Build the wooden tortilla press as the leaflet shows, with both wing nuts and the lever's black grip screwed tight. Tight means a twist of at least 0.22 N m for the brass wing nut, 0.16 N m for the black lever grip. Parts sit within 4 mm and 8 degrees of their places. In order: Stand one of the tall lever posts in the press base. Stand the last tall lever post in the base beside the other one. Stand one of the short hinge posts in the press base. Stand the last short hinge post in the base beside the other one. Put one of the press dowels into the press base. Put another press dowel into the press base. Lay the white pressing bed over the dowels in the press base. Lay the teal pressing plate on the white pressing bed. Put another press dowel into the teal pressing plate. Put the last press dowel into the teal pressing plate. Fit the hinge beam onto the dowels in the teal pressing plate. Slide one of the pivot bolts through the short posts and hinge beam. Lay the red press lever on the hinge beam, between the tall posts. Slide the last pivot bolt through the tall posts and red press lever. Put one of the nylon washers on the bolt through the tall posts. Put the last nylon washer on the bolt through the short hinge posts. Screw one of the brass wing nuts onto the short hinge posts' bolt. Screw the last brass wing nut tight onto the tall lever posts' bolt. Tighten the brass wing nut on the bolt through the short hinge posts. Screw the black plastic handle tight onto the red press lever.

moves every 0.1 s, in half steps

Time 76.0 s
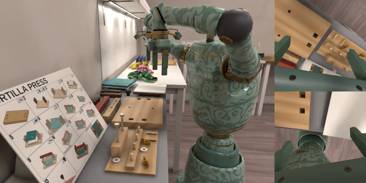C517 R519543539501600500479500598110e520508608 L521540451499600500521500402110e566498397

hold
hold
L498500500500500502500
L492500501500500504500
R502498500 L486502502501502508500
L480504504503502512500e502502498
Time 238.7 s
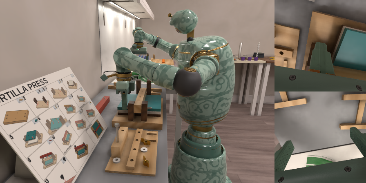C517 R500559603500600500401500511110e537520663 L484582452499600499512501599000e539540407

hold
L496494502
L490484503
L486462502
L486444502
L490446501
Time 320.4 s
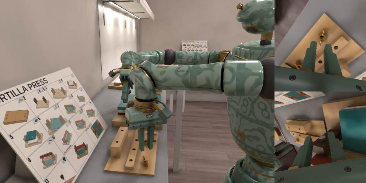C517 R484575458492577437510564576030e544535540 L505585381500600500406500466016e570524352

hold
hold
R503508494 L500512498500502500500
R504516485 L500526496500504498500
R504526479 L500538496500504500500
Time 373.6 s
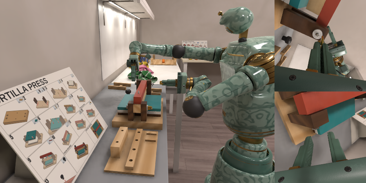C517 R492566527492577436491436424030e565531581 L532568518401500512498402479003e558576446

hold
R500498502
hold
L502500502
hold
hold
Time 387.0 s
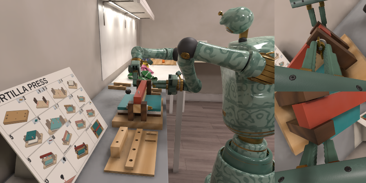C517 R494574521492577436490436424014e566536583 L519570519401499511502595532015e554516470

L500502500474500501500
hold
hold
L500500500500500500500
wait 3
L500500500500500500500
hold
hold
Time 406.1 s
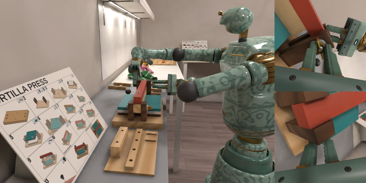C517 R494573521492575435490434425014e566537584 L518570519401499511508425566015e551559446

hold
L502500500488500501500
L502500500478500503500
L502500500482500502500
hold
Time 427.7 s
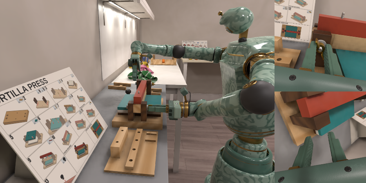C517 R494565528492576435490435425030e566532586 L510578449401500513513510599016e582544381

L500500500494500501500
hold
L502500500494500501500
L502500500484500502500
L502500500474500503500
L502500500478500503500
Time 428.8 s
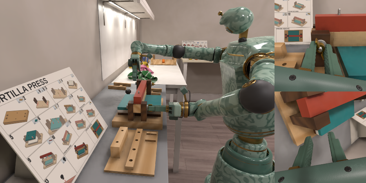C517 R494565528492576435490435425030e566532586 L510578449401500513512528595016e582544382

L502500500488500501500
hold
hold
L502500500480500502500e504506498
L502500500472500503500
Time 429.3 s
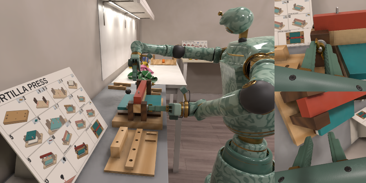C517 R494565528492576435490435425030e566532586 L510578449401500512511535593016e582544381

L502500500476502503500
hold
hold
R500480500 L502500500492500501528
R502460500
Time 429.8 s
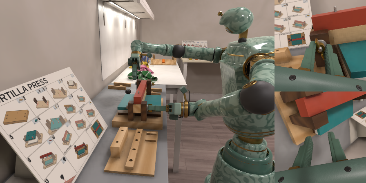C517 R494563528492576435490435425030e566531586 L510579449401500512511540591034e582545381

R502450500
R502454500 L506498501
R502472500 L524498499
L542498495
R502498500 L548498494
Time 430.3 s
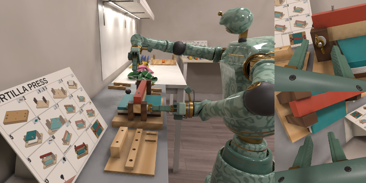C517 R494555528492576435490435425030e566526584 L516579448401500512511543590044e585545380

L542498495
L524498497
hold
hold
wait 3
B501500504
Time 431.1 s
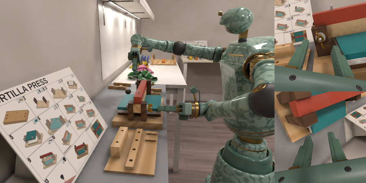C517 R494555528492576435490435425030e566526584 L520579448401500513511543590044e588546378

B505499516
B510499533
B514499548
B517498558
B518498563
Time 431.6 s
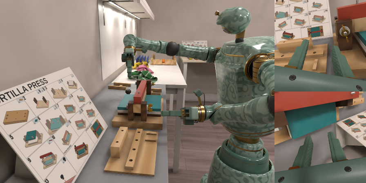C517 R486556507501576435500435424030e551526572 L523579431400500499499543590044e599546371

B518498562
B516499554
B513499542
B508499527
hold
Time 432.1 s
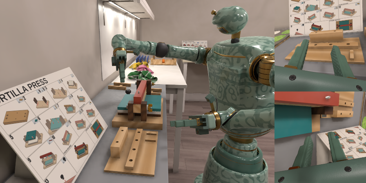C517 R481556478512576436513435425030e533526554 L530579410402500482484543589044e616546364

hold
hold
hold
R501508524506502499524 L493504475499488488500
R503516554514504500500 L485508447497474474500
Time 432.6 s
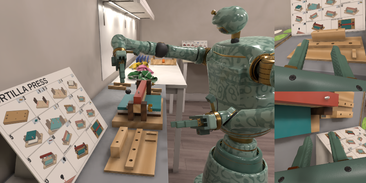C517 R481556479512577437513436424047e533526555 L530579407402503479482544588044e616545364

R501528593522508499500 L482514422499460456500
R500538617530510498500 L489516407500452437500
R502542627532512498500 L508512420507456427500
R504542629532512500500 L530504448513464424500e480450504
R504540629532512500500 L553490485522474421500
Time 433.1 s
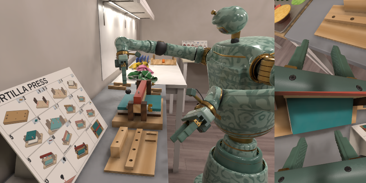C517 R482566508507590457505456410054e535525576 L530583388431551449478552582044e614537364

R502540631534512500500 L566476516530484420500
R502540631534512502500 L581458551539500423500
R502540633534512502500 L592440577545512426500
R502540635534514502500 L596424595548520436500
R501540635533514504500 L593418599547526444500
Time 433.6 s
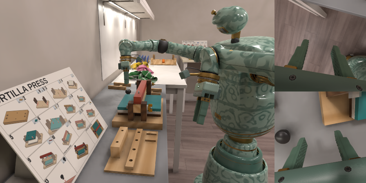C517 R482577543503599484494485401054e541523592 L551571402480595477509526596044e613523366

R502534611529512505500 L575430581539524459500
R502522580521508504500 L553448556529518472500
R501512542512504501500 L530472529516510486500
R500504516 L511490511507504493500
hold
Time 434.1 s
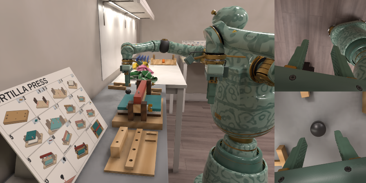C517 R483582561500600500488500401054e544523599 L562559415499600500526500597044e613518367

hold
R502508500
R502522502
R502540504
R503552506
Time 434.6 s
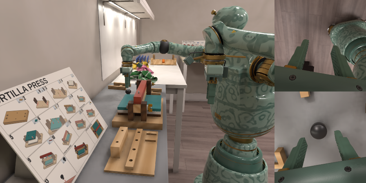C517 R483586561500600500488500401054e544525599 L562559415500600500526500597044e613518367

R503554506500500502500
R502550504
R502536502
R502522500
R502510500
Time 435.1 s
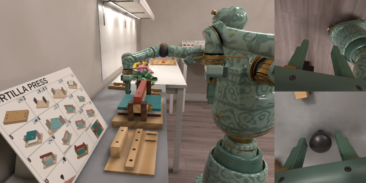C517 R483598562500600500488500401054e544531600 L562559415500600500526500597044e613518367

hold
hold
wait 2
R500498500500500500460
R500498500500500500460
R502498500500500500460
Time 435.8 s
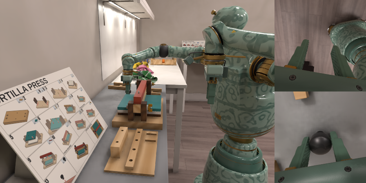C517 R483599562500600500488500401036e544531600 L562559415500600500526500597044e613518367

R502498500500500500490
R500498500500500500490
R500498500500500500490
hold
hold
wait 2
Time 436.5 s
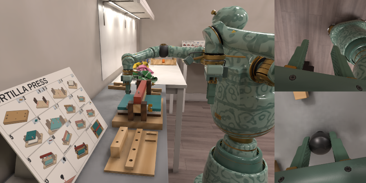C517 R483599562500600500488500401036e544531600 L562559415500600500526500597044e613518367

R502484502
R502466502
R502440500
R500420500
R500420500
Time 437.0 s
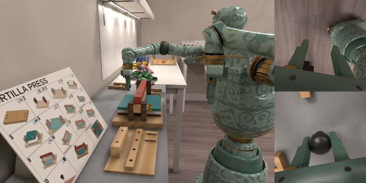C517 R483588562499600500488500401036e545526600 L562559415500600500526500597044e613518367

R502436500
R502464500
hold
hold
hold
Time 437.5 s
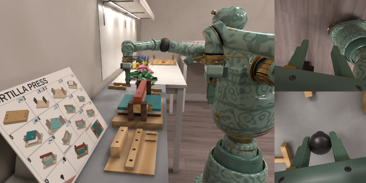C517 R483579562500600500488500401036e545522600 L562559415500600500526500597044e613518367

R502498500
B502501499
B505502495
B508504490
B511505487
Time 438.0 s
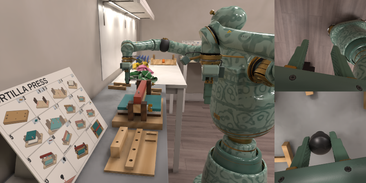C517 R482579564500600500486500401036e545522600 L558559415500600500528500596044e610518366

B514507483
B516508480
B518509477
B521510475
B523511473
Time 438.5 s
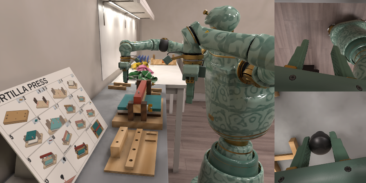C517 R479579571500600500478500402036e544522602 L543559417500600500535500594044e591518363

B523511472
B524512470
B524512470
B524511471
B523511472
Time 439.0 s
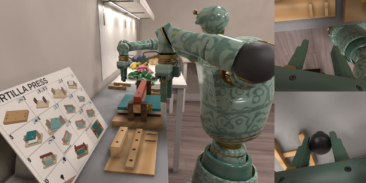C517 R476579579500600500469500405036e544522604 L524559420500600500544500590044e565518362

B522511474
B520510476
L502498500 B518508479
B515507481
B513506485
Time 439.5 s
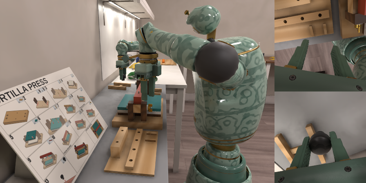C517 R473579588500600500460500408036e543522606 L507559425500600500552500585044e544518363

B510505489
B506503492
hold
hold
hold
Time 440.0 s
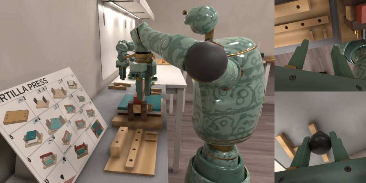C517 R473579590500600500458500409036e543522607 L504559426500600500554500584044e538518364

hold
hold
hold
R506486481500488500500
R509474459500472500500
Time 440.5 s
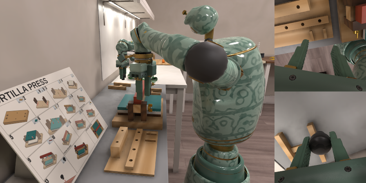C517 R474577587500600500464500407036e543521607 L504559426500600500554500584044e538518364

R515462428500452500500
R522458401500436500500
R524462384500428500500
R526472380500426500500
R525478378500426498500
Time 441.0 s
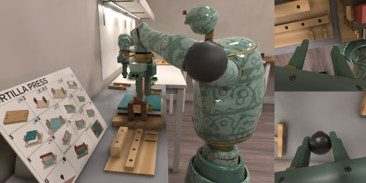C517 R479569560499600500524501403036e540514601 L504559426500600500554500584044e538518364

R527482376500426498500
R527482376500428500500
R527482378498428500500
R527482378498426500500
R525482376500426500500
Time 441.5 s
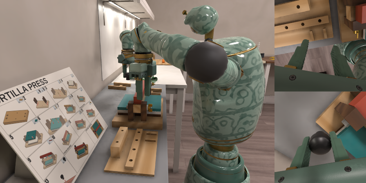C517 R485564527500600501580500439036e531509586 L504559426500600500554500584044e538518364

R525480376500426500500
R527480376498428500500
R527482376498428500500
R525482376500428500500
R525482376500426500500
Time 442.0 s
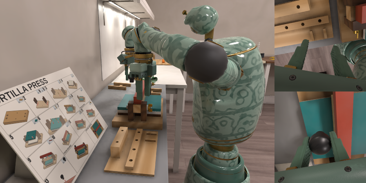C517 R492559494500600501600500503036e524504562 L504559426500600500554500584044e538518364

R527482376498426500500
R526482380498428500500
R524482386498432500500
R519486407498446500500
R512490436498464500500
